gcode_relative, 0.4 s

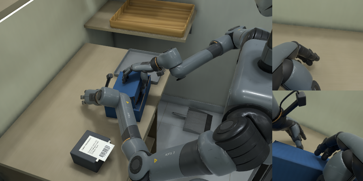R 537 -146 117, 28 26 -92, 96 -4 28, 70, tips 16 1 123, 27 88 125, 6 89 125, -17 92 120. L 693 -76 53, 15 -67 -73, -95 -30 8, 94, tips 17 9 123, 29 -101 125, 6 -103 125, -18 -103 121. Base. Camera 145 615 880, 32 -65 -68, -91 -41 -4

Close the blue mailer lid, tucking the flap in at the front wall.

T1 G91 G1 X-12.4 Y-1.8 Z-6.5 A0.1 B-1.0 C-0.1 S57.7
T1 M100 (thumb) 0.0 -2.1 -0.1
T1 M100 (middle) 0.0 2.3 0.2
T1 M100 (ring) -0.2 2.7 0.1
T2 G91 G1 X0.0 Y0.0 Z0.0 A0.0 B0.0 C0.0 S96.0
